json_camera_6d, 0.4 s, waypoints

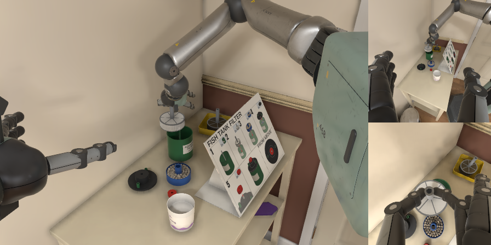R -47 -72 1232, -10 19 98, 98 -12 12, 9, tips 0 -15 144, 23 86 142, 0 12 146, -23 78 145. L -186 27 482, 21 -27 94, 97 16 -17, 126, tips 0 76 145, 23 -74 147, 0 -74 147, -23 -74 147. Base. Camera 1713, -3 -84 -54
{"right": {"position": [-0.047, -0.072, 1.232], "rotation": [-0.142, -0.974, 0.175, 0.985, -0.121, 0.123], "gripper": 0.009, "thumb": [0.000, -0.015, 0.144], "index": [0.023, 0.086, 0.142], "middle": [0.000, 0.012, 0.146], "ring": [-0.023, 0.078, 0.145]}, "left": {"position": [-0.186, 0.027, 0.482], "rotation": [0.104, -0.949, -0.298, 0.973, 0.160, -0.169], "gripper": 0.126, "thumb": [0.000, 0.076, 0.145], "index": [0.023, -0.074, 0.147], "middle": [0.000, -0.074, 0.147], "ring": [-0.023, -0.074, 0.147]}, "base": [0.000, 0.000, 0.000]}

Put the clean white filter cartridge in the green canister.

{"right": {"position": [-0.023, -0.093, 1.275], "rotation": [-0.136, -0.975, 0.173, 0.985, -0.115, 0.127], "gripper": 0.000, "thumb": [0.000, 0.005, 0.135], "index": [0.023, 0.086, 0.142], "middle": [0.000, -0.017, 0.129], "ring": [-0.023, 0.078, 0.145]}, "left": {"position": [-0.185, 0.026, 0.484], "rotation": [0.105, -0.949, -0.298, 0.973, 0.161, -0.168], "gripper": 0.126, "thumb": [0.000, 0.076, 0.145], "index": [0.023, -0.074, 0.147], "middle": [0.000, -0.074, 0.147], "ring": [-0.023, -0.074, 0.147]}, "base": [0.000, 0.000, 0.000]}
